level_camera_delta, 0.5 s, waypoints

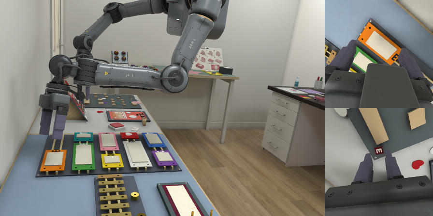R -384 404 1483, 0 100 0, 100 0 1, 29. L -314 349 830, -5 95 -32, -65 21 73, 94. Base. Camera 1276, 3 27 96, 100 -10 0

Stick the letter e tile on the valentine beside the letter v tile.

R501533499500498500500 L500500500 B500500500
